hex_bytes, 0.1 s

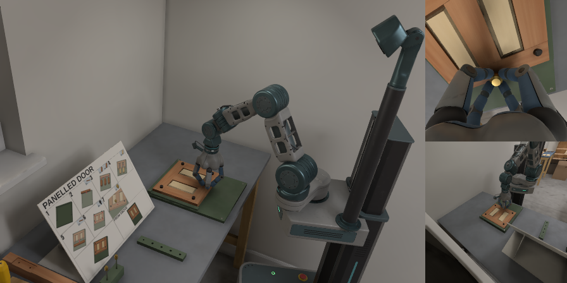R 75 994 1333, 0 100 0, 100 0 -2, 20, tips 0 -20 157, 20 0 157, 0 19 157, -19 0 157. Base. Camera 1850, 5 51 86, 100 -10 0

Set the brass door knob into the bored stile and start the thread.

8038047FE8017FE96CDCF8007D880883C80680E80083680E7CA80680F800800800
